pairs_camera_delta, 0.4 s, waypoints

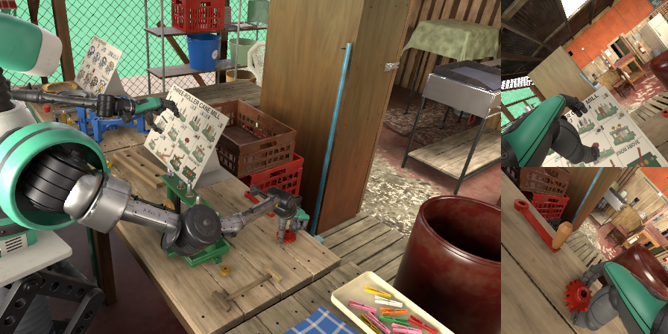R 121 217 1312, -7 87 48, 60 -35 72, 53, tips 15 11 124, 24 79 125, 6 80 125, -10 40 60, -21 40 54. L -290 -157 1422, 45 54 71, -69 72 -11, 66, tips 15 -7 125, 23 -87 126, 6 -87 125, -10 -40 66, -22 -39 60. Base. Camera 840, 8 -87 -49

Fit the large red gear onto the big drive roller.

R: position x=-10 y=-43 z=-26 rotation rx=+0.3 ry=+0.6 rz=+0.9 grip=-15 thumb thumb_x=+1 thumb_y=+17 thumb_z=-2 index index_x=+0 index_y=-10 index_z=-1 middle middle_x=+0 middle_y=-9 middle_z=-2 ring ring_x=+0 ring_y=+1 ring_z=-3 little little_x=+0 little_y=+0 little_z=-2 | L: position x=+0 y=+0 z=+0 grip=+1 thumb thumb_x=+0 thumb_y=+0 thumb_z=+0 index index_x=+0 index_y=+0 index_z=+0 middle middle_x=+0 middle_y=-1 middle_z=+1 ring ring_x=+0 ring_y=+1 ring_z=-1 little little_x=+0 little_y=+0 little_z=+0 | base forward=+0 left=+0 turn_left=+0.0
